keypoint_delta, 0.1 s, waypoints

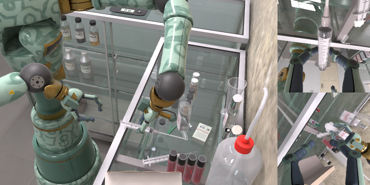R -107 516 474, 69 72 5, 62 -62 48, 22, tips 0 -19 96, 0 14 95. L 3 576 477, -40 91 6, -17 -1 -99, 10, tips 0 11 96, 0 -11 96. Camera 643, 0 68 73, 100 0 0

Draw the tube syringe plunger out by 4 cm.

R500523502523484498525462507t500498501i500508501 L499491498493495512489495491t500490496i500516493
